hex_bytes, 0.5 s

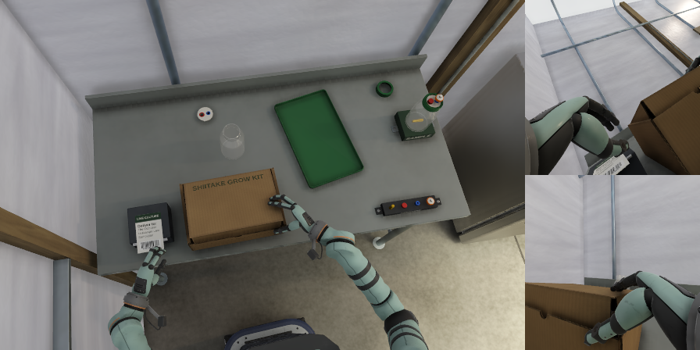R 79 1156 298, -85 52 5, -20 -41 89, 76, tips 15 -3 105, 18 82 106, 6 91 104. L -234 1154 180, 35 58 74, 1 78 -62, 26, tips 13 -20 105, 18 -58 105, 4 -58 105. Base. Camera 1283, 3 94 35, 100 -4 0

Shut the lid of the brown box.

7AD67C83C80980C8041E88098238097FF8197F37F2814801694A537D183F3D472DB498007FD80B8007EA802800806800800800800
